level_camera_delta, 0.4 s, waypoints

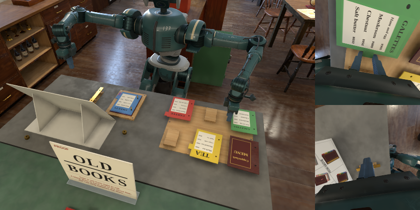R -483 646 1040, 0 100 1, 29 -1 96, 0. L 381 796 792, 0 100 0, -25 1 -97, 30. Base. Camera 820, 0 67 74, 100 -1 0

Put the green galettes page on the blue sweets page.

R500500500500500500500 L499495500500500500470 B500500500
